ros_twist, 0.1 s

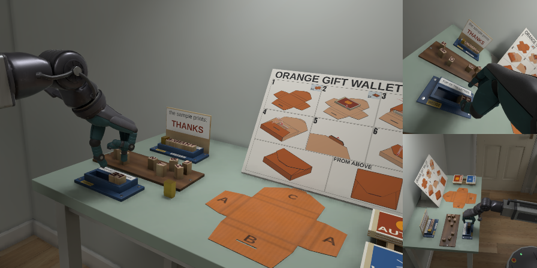R 656 -198 71, 0 2 -100, 91 -42 0, 16, tips 15 23 121, 15 74 123, 6 34 80, -9 29 73, -18 31 64. Base. Camera 81 -576 343, 91 29 -29, 31 -95 6

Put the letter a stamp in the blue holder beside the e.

twist: {linear: {x: 0.126, y: 0.078, z: 0.008}, angular: {x: 0.15, y: -0.10, z: -1.62}}
gripper: {position: 0.015}
thumb: {thumb_x: 0.000, thumb_y: 0.000, thumb_z: 0.000}
index: {index_x: 0.002, index_y: -0.013, index_z: 0.000}
middle: {middle_x: -0.002, middle_y: 0.006, middle_z: 0.016}
ring: {ring_x: 0.001, ring_y: 0.005, ring_z: 0.016}
little: {little_x: -0.001, little_y: 0.000, little_z: 0.010}
cmd_vel: {linear: {x: 0.000, y: 0.000}, angular: {z: 0.00}}
